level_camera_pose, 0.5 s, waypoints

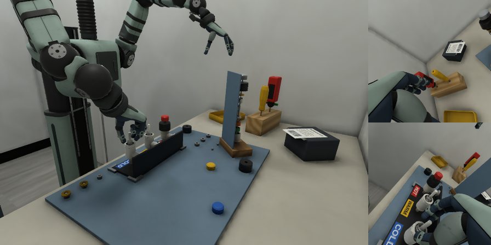R -143 244 539, -15 97 17, 72 -1 69, 21, tips 12 22 104, 20 56 105, 5 57 105, -8 35 51. L 139 33 928, 0 100 0, -96 0 27, 81, tips 13 10 103, 18 -89 104, 3 -89 105, -11 -90 102. Base. Camera 352, 1 34 94, 100 -2 0
R464561385485597517572499569021t500500500i500500500m500500500r500500500 L535508482500600500404500527081t500500500i500500500m500500500r500500500 B500500500

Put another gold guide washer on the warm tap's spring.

R464551385485597517572499569025t500499500i500502500m500501500r500499503 B500501500
